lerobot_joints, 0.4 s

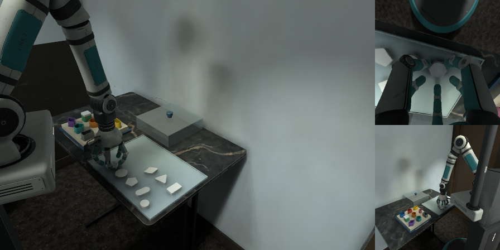R joints -34 29 138 0 12 -39, 335 187 798, 0 0 -100, 29 96 0, 56, tips 0 -36 146, 34 -11 146, 21 29 146, -21 29 147, -34 -12 146. Torso joints 681. Base. Camera 255 -662 1455, 37 77 -51, 91 -41 4
{"j1.pos": -34.2, "j2.pos": 29.4, "j3.pos": 138.4, "j4.pos": -0.3, "j5.pos": 12.1, "j6.pos": -38.7, "grip.pos": 35, "thumb_x.pos": 0.0, "thumb_y.pos": -35.7, "thumb_z.pos": 146.4, "index_x.pos": 33.7, "index_y.pos": -10.9, "index_z.pos": 146.3, "middle_x.pos": 21.3, "middle_y.pos": 29.5, "middle_z.pos": 146.3, "ring_x.pos": -21.2, "ring_y.pos": 29.2, "ring_z.pos": 146.5, "little_x.pos": -33.9, "little_y.pos": -11.5, "little_z.pos": 146.2, "t1.pos": 681.4, "forward.pos": 0.0, "left.pos": 0.0, "turn_left.pos": 0.0}

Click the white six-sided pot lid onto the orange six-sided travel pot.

{"j1.pos": -34.4, "j2.pos": 33.5, "j3.pos": 137.3, "j4.pos": -1.9, "j5.pos": 8.9, "j6.pos": -37.0, "grip.pos": 31, "thumb_x.pos": 0.0, "thumb_y.pos": -30.7, "thumb_z.pos": 146.4, "index_x.pos": 29.7, "index_y.pos": -9.9, "index_z.pos": 146.3, "middle_x.pos": 19.3, "middle_y.pos": 25.5, "middle_z.pos": 146.3, "ring_x.pos": -18.2, "ring_y.pos": 25.2, "ring_z.pos": 146.5, "little_x.pos": -29.9, "little_y.pos": -9.5, "little_z.pos": 146.2, "t1.pos": 681.4, "forward.pos": 0.0, "left.pos": 0.2, "turn_left.pos": 0.0}
